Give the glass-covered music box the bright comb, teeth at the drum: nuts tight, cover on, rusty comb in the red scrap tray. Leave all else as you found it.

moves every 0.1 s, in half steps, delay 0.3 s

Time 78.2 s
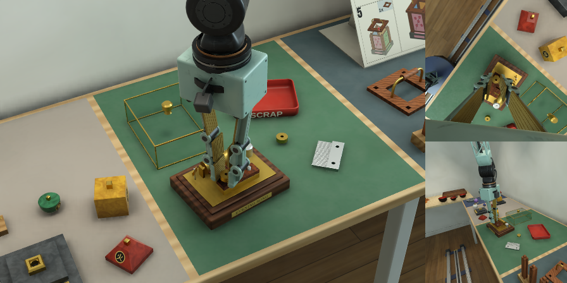C541 R501695454500600500411500546022e557508443

R500500500498418501500
R500500500500418500500
R500500500503420501500
R500500500500436500500
R498500501498456501510
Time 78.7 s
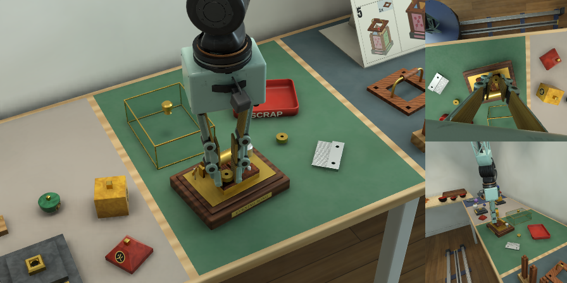C541 R501695454500600499404500472022e557508444

R498500501500476500500
hold
hold
hold
hold
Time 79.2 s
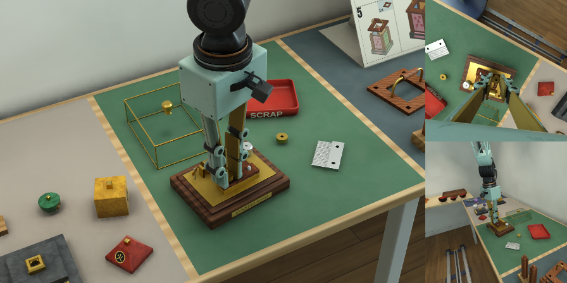C541 R501695454500600500430500429022e557508443

R500502500500504500500
R502500499500522500500
R500500500500542500500
R500500500500562500500
R500500500500574500500
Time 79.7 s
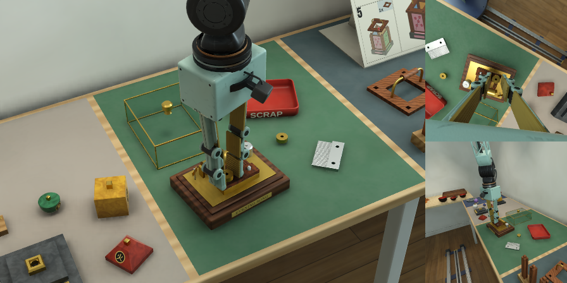C541 R501696455500600500429500429032e557508443

R500500500500578500500
R500498500500578500500
R500500500500578500500
R500500500500580500500
R500500500500580500500
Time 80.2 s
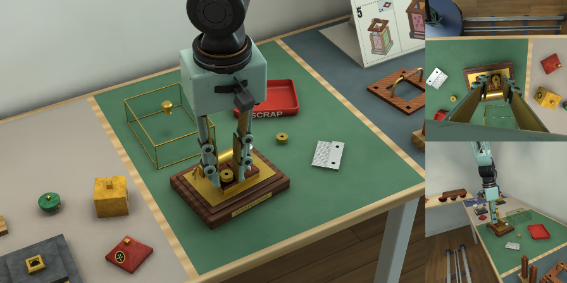C541 R501695454500600500403500477032e557508443

R500500500500578500500
R500500500500578500500
R500500500500578500500
R500500500500580500500
R500500500500580500500
